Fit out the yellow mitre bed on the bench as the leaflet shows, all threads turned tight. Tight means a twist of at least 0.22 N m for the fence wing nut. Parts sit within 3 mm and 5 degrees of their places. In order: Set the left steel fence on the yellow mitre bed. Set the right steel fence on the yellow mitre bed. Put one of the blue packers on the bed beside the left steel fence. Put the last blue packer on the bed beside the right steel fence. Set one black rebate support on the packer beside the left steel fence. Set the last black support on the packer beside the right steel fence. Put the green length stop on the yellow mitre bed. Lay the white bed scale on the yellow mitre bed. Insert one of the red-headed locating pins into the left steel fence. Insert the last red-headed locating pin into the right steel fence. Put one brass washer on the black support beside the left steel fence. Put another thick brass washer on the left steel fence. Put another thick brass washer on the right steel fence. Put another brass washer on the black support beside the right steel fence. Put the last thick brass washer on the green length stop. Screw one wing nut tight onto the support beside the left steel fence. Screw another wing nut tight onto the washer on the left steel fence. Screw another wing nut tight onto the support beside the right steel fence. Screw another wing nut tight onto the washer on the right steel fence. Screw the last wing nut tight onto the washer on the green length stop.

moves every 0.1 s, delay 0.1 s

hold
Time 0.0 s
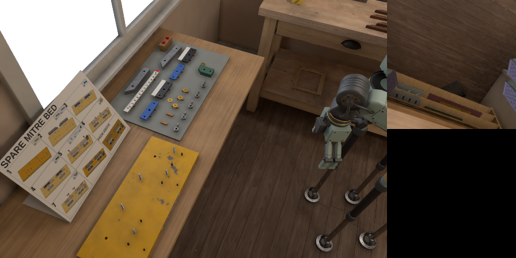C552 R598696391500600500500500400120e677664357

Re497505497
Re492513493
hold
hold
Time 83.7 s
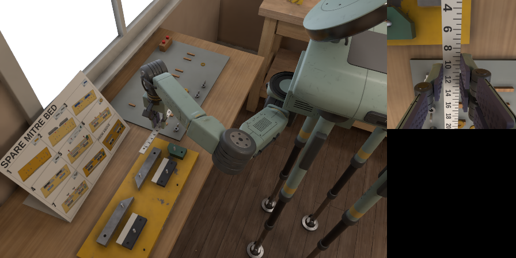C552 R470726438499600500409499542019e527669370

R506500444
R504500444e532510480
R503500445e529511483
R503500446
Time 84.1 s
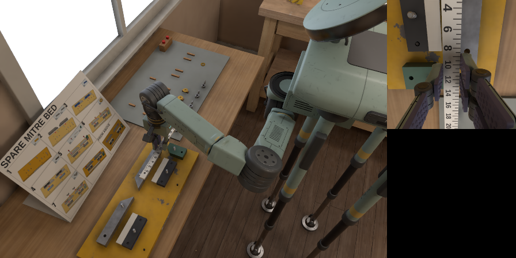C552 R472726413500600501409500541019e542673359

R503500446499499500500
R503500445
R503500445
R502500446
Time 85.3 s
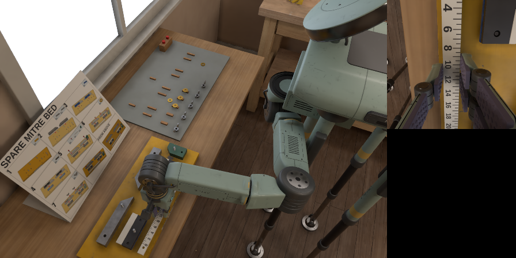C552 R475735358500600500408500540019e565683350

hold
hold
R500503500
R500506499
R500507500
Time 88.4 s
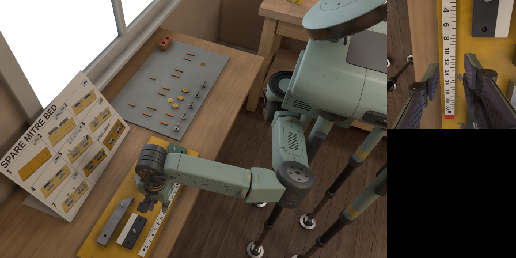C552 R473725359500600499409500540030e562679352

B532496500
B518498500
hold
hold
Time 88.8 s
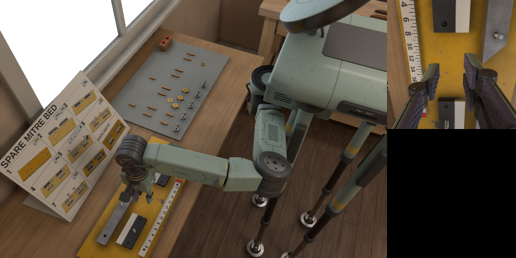C552 R461725366500600499409501541030e550679359

hold
hold
hold
hold
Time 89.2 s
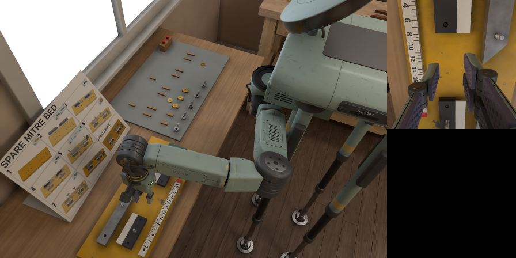C552 R462725366500600499409500541030e551679359

R500495509
R500490520
R501491534
R501495545
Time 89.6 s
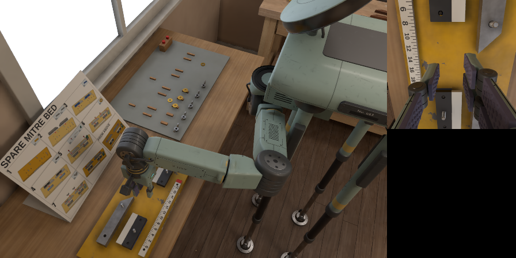C552 R462722372500600499409500540030e550678359

R501498552
R501499555
R501500556
R500500555
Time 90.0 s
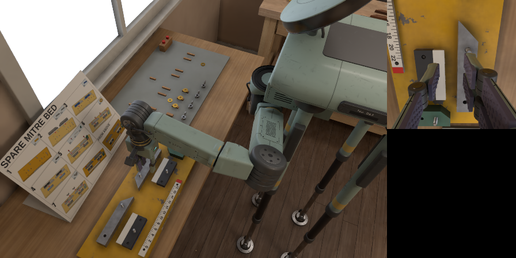C552 R462722394500600498409501541030e546674361

R500500555
R501499556
R501500556
R501500554501501500500e471495514
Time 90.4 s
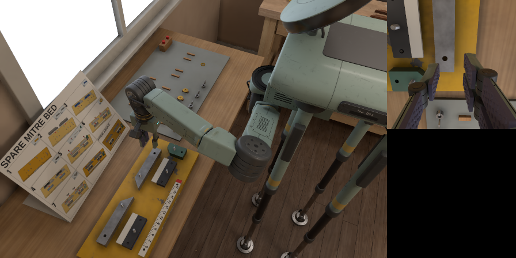C552 R463721419500600498409501540030e536670365

R501500554
R501500554e467496519
R500500554e462506520
R500500556e460507524
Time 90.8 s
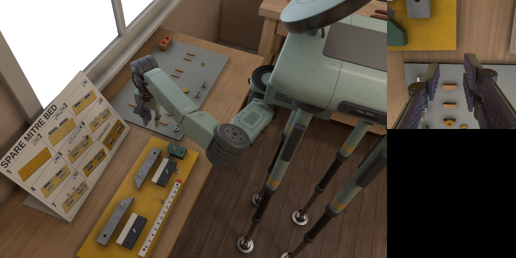C552 R463721443500600499409501541030e523667373

R501500555e464499528
R501500555
R501500554e468495534
R501500554e465508535
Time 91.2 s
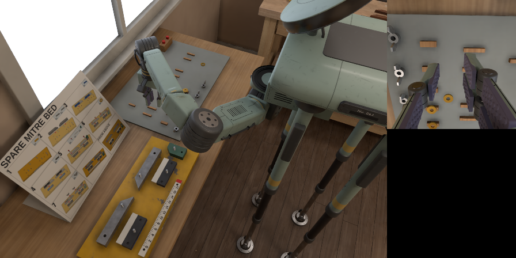C552 R464721467500600498409501541030e506667386

R501500555e466510538
R501500556e471502542
R501500555
R501500555501501501500
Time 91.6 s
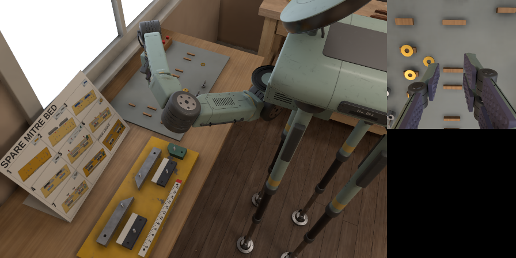C552 R464721492500600499409501541030e492668404

R500500554
R500499554
R501500554501500500500
R501500555
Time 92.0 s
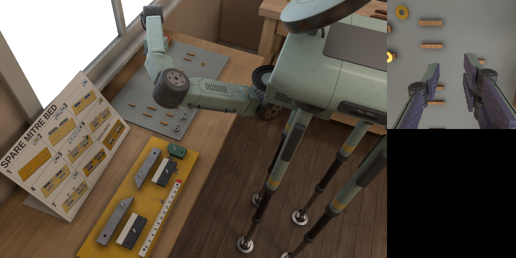C552 R465721516500600499409501542030e484666425

R501500556e493505552
R501500555
R500500555
R500500555
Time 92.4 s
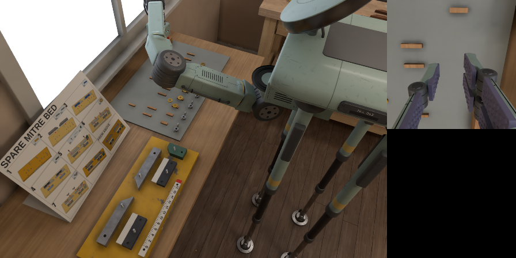C552 R466721540501600499409501542030e481668449

R500500554
R500500553
R500502552
R500505546501501501500
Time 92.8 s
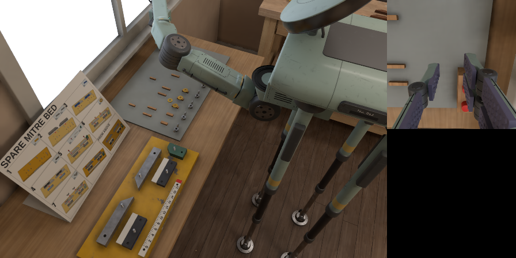C552 R466721564501600499409501542030e485670474

R499509532
R498511518
R498508508
hold
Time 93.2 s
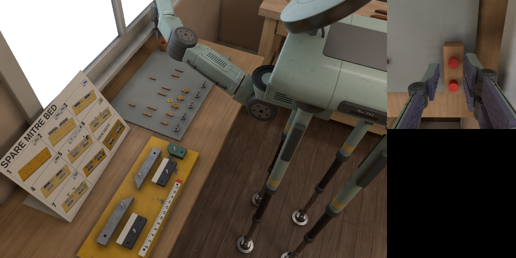C552 R466725576500600499410501543030e491675490

R499500500
hold
R499501500
R499508499
R498515499500499500500
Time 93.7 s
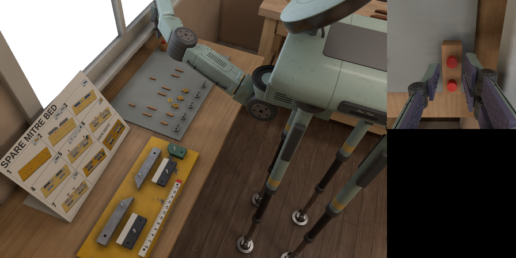C552 R466726577500600500410500543030e491675491

R498517499
R500514500
R501507500
R500502500
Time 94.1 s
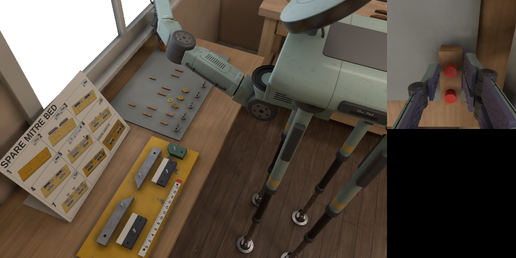C552 R466732576500600500409500542030e490678490

hold
hold
R500500500500500500470
hold
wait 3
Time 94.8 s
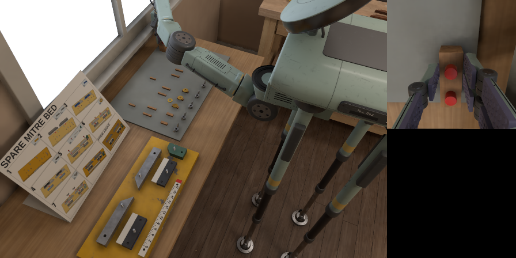C552 R466733576500600500409500542029e489678489

hold
hold
hold
hold
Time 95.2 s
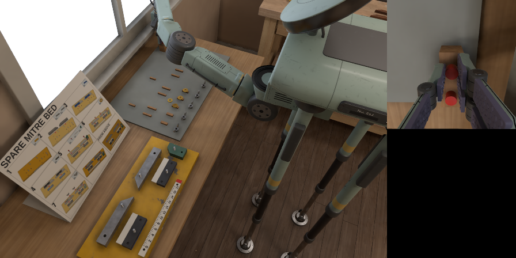C552 R466733576500600500409500542014e489678489

hold
hold
hold
R500489500
R500476500
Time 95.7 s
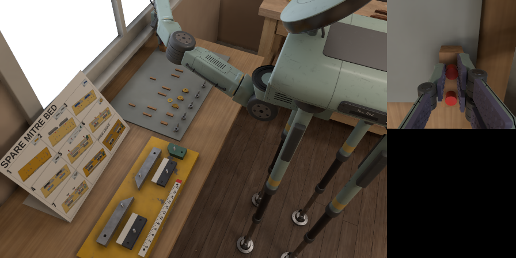C552 R466732576500600500409500542014e489678490

R500462497
R499457491
R496464474
R494478457
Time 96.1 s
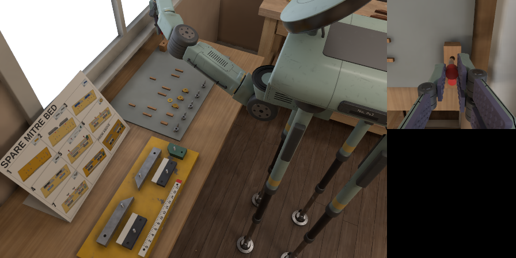C552 R465716573500600500409500542014e492671489

R492490447
R492497444
R493500445e487497445
R493501444
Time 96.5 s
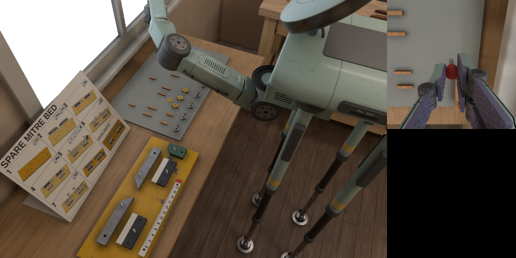C552 R462712550499600501409499542014e485665467

R493501445
R492501444
R492501445
R492501443
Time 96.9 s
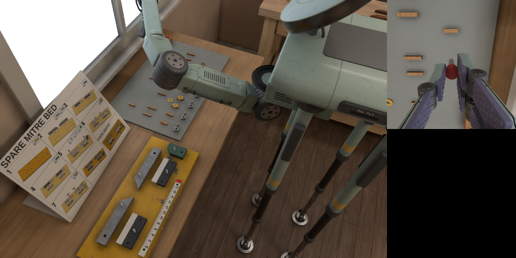C552 R459712526499600500409499542014e482664443

R493500445
R493500445
R493501445e512506455
R492501443
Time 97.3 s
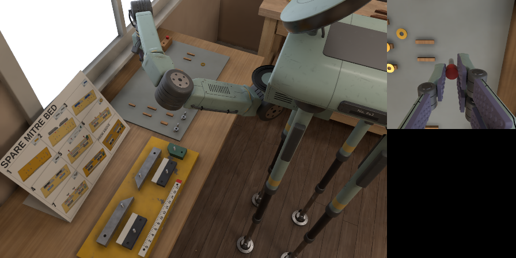C552 R455712502499600500409499542014e486663421

R492501445
R492500445
R492500444
R493500446
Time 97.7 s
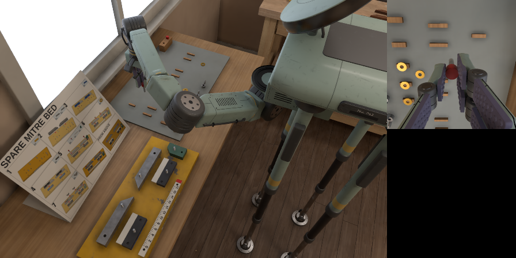C552 R452712477500600500409499542014e494666401

R493500446e521509468
R492500444e522509470
R492500445e522508473
R492500445e522508475
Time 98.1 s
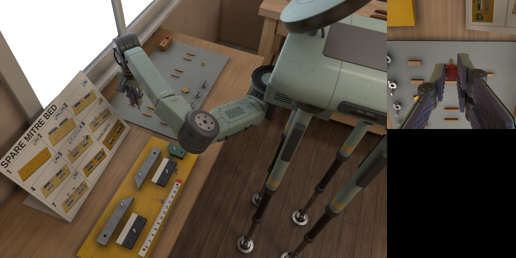C552 R448712453500600500409500542014e504669387

R493500445
R493500446
R492500446
R493500446
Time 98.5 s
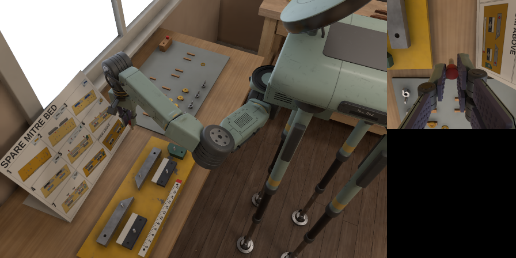C552 R445712429500600501409500542014e513673376

R493500445e520498488
R492500445e518492492
R492500444e516495493
R493500444
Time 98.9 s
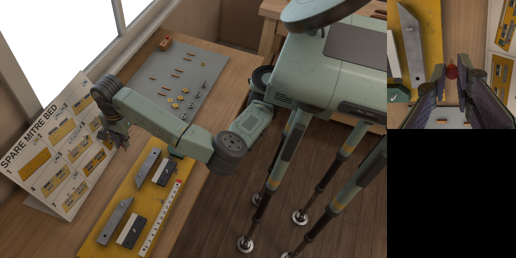C552 R442712405500600501409500542014e522672371

R493500445
R492500445
R492500445
R492500447
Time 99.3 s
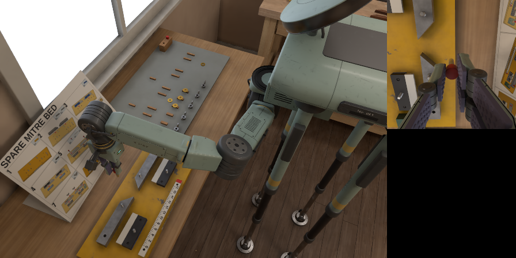C552 R438712380500600501409500542014e525673369

R492500446
R492500445
R492502446
R492505450
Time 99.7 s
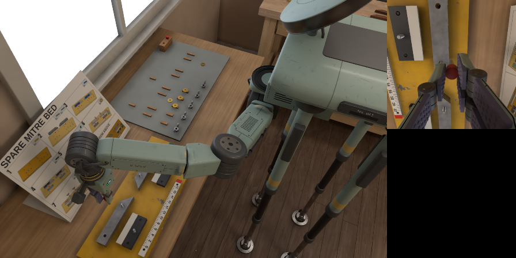C552 R435712356500600501409500542014e522674370

R493513458
R495521468
R496523483
R498521494
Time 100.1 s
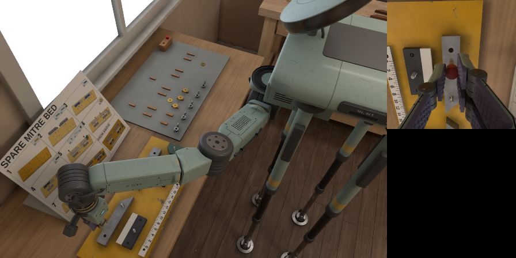C552 R433718340500600501409500542014e514678374

R499513500
hold
R499500501
hold
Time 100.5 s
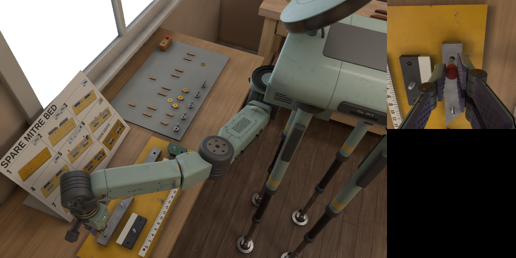C552 R433723339500600500409500542014e515680373

hold
R500504500499500502500
R501507501499500503500
R501508501
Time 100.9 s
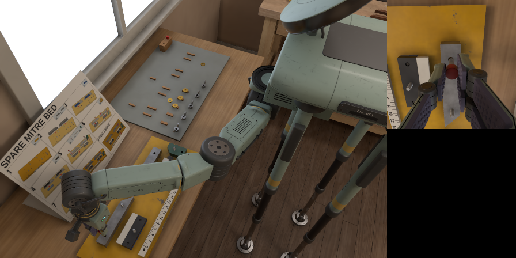C552 R433724339498600499409499542014e516681372

R500506500
hold
hold
hold
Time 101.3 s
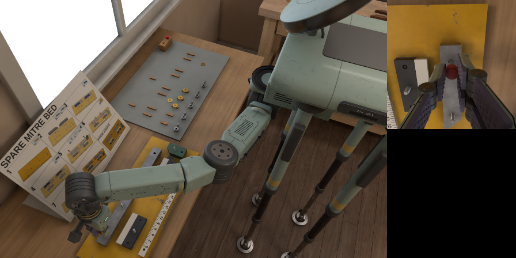C552 R433726339497600499409498542014e518682370

hold
R500506500
R499512501
R499514500
R500511500
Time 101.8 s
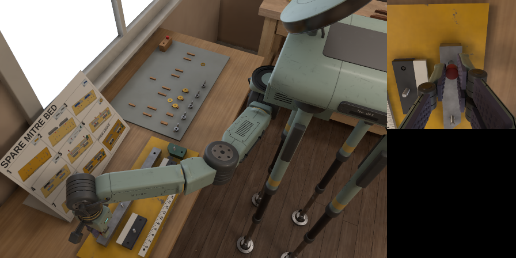C552 R433728339497600499409498542014e518683370

R500510500
R500509500
R500506500
hold
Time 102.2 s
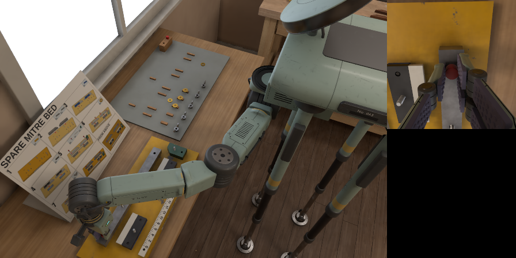C552 R433733339497600499409498542014e519685369

hold
R500500500500500500516
hold
hold
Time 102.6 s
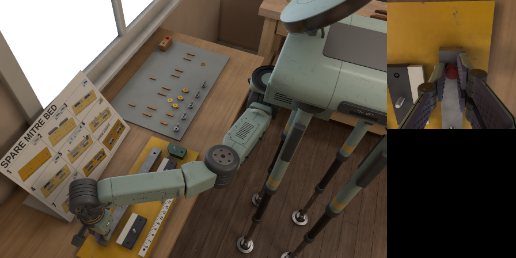C552 R433734339497600499409498542015e519686369

hold
hold
hold
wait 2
R500489501
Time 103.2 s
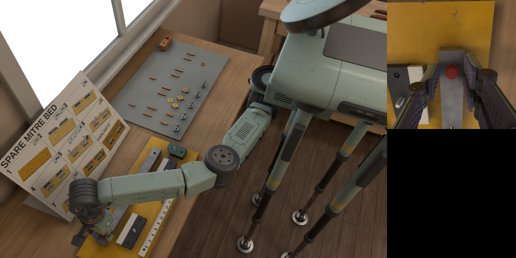C552 R433733339497600499409498542030e519686369

R501479505
R503475519
R505477535
R507485545
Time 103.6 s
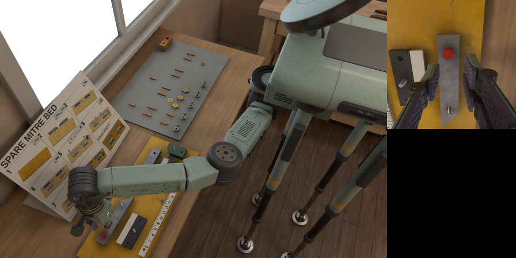C552 R433725345497600499409498542030e520682369

R508494551
R508499554
R508500553e507502496
R508500555e503501498
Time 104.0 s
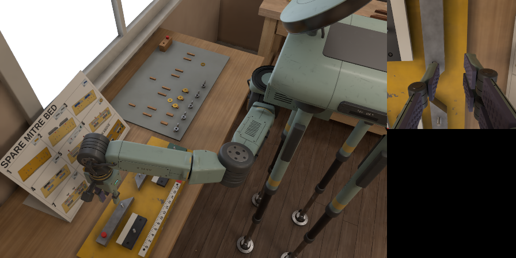C552 R437722367497600498409498542030e527679366

R508500554
R508500553
R507500553
R507500554
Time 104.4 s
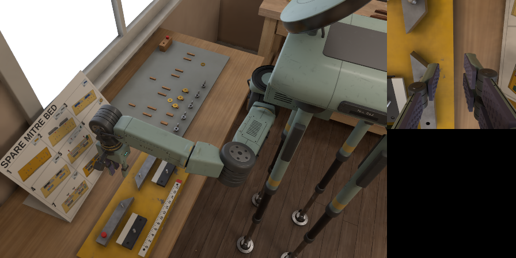C552 R441722391497600498409498542030e528678366

R507500554
R508501554501500499500
R508501553
R508500554
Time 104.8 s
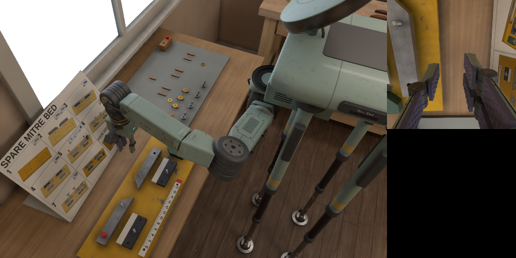C552 R444722414498600498409498542030e523676369

R508499554
R507500554e478497516
R507500554e476498518
R508500554501501499500
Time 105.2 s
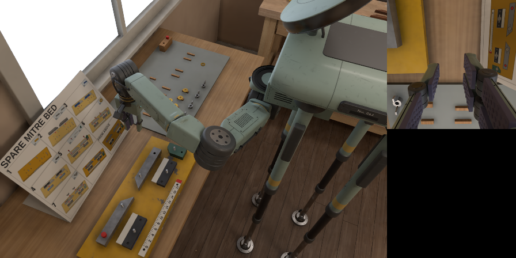C552 R448722438498600499409499542030e514673375

R508500553
R508500553
R508500552
R508500554
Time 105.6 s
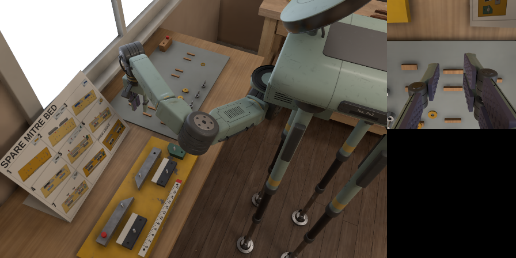C552 R451722462499600499410499543030e504670386

R508500553
R508500553
R508500553501500500500e478499538
R507500553
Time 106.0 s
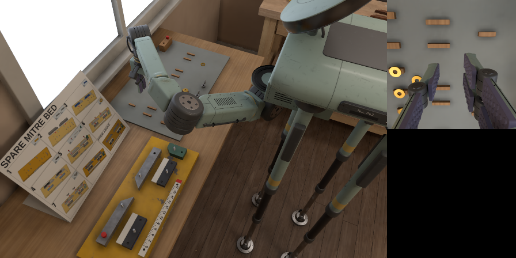C552 R455722485499600499410499543030e493667401

R507500553
R508500553
R508500552
R508500553501500500500
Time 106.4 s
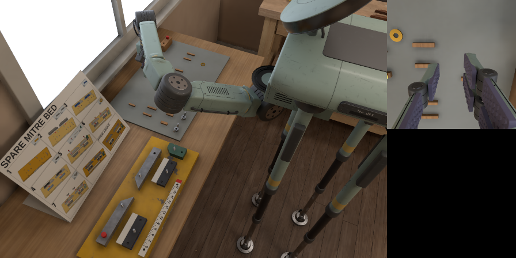C552 R458722509499600499409499542030e485666420

R508500553
R508500553
R508500553
R508500553e498507551
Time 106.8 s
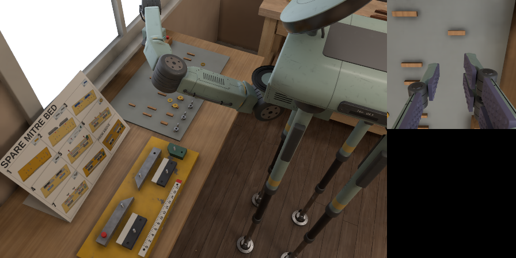C552 R462722532499600499409500542030e482666441

R508500554
R507500552501500500500
R508500553
R508500553
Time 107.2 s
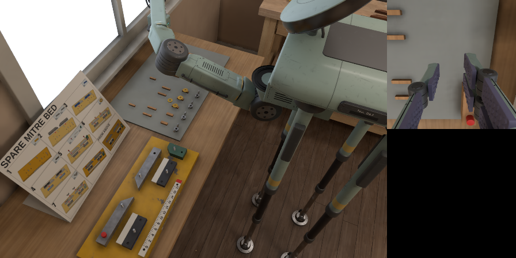C552 R466722556500600500409500542030e483669465

R507501554
R506502550
R506505545
R504508531
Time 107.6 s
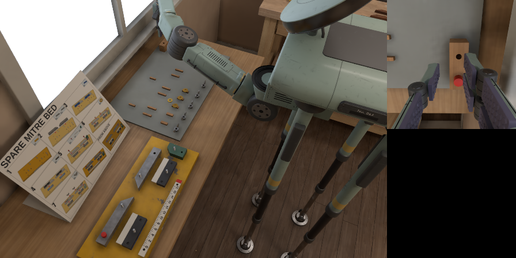C552 R469723578500600499409501542030e491673489

R502510519
R499506508
R499502502
R499500500500500500500
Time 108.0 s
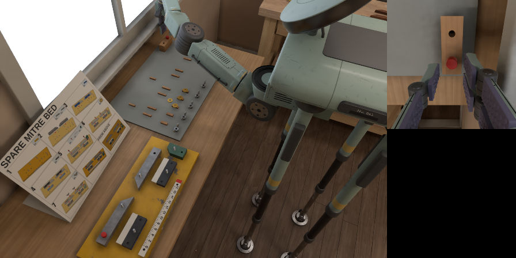C552 R470726586500600500409500542030e497676500

hold
hold
R500508500
R500515500
